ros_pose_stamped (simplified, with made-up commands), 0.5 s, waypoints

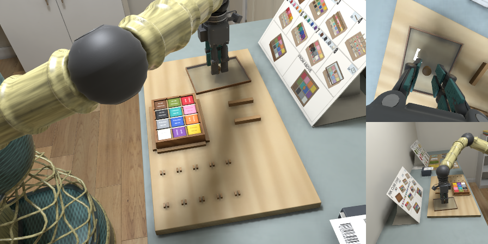R 798 -65 67, 0 0 -100, -7 -100 0, 36. Camera 499 -866 691, 15 69 -71, 95 -30 -10
pose: {position: {x: 0.7979, y: -0.0653, z: 0.0675}, orientation: {x: -0.999, y: 0.036, z: -0.001, w: 0.001}}
gripper: {position: 0.0355}

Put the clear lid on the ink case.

pose: {position: {x: 0.7977, y: -0.0658, z: 0.0564}, orientation: {x: -0.999, y: 0.036, z: -0.001, w: 0.001}}
gripper: {position: 0.0000}
